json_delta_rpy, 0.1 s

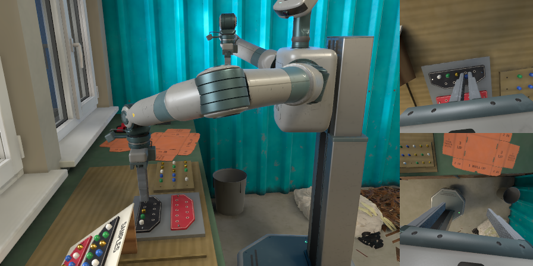R 324 -261 336, 0 0 -100, 0 -100 0, 128. L 572 384 66, -1 -1 -100, 17 -98 0, 11. Base. Camera 300 1240 537, 10 -95 -29, -99 -10 -3

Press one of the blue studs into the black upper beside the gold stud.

{"left": {"position": {"x": 0.2, "y": -0.3, "z": -0.5}, "grip": 0.00}}
